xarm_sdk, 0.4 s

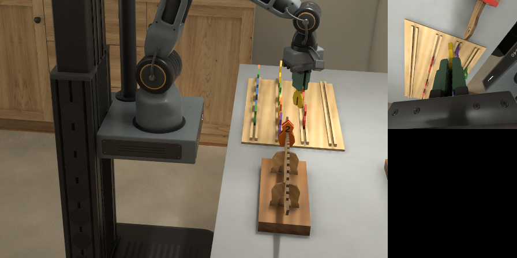R 457 -64 214, 0 1 -100, -88 -48 0, 6. Base. Camera 299 -1675 888, -7 89 -46, 100 9 2
arm.set_servo_cartesian([457.2, -64.5, 213.7, -179.8, 0.4, -61.1])
arm.set_gripper_position(52)
base.move(0.0, 0.0, 0.0)

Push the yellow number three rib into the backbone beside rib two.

arm.set_servo_cartesian([435.5, -108.5, 227.8, -180.2, 0.3, -44.3])
arm.set_gripper_position(0)
